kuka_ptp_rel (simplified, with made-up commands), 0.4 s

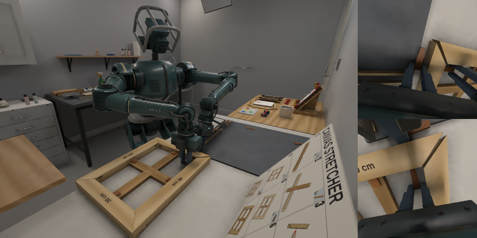R joints 86 30 -95 81 87 -82 -57, 527 -143 26, 0 0 -100, 95 32 0, 18. L joints 90 15 -104 86 91 -59 89, 489 -36 26, 9 -28 -96, 31 -91 29, 18. Torso joints 305. Base. Camera 974 -489 422, -77 54 -35, 57 82 0

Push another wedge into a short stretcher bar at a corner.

R: PTP_REL {A1 -0.13, A2 -0.35, A3 0.23, A4 0.04, A5 0.26, A6 0.00, A7 -0.12}
R: GRIP(0.0)
L: PTP_REL {A1 -0.13, A2 -0.54, A3 0.21, A4 -0.53, A5 -0.18, A6 0.24, A7 0.09}
L: GRIP(0.0)
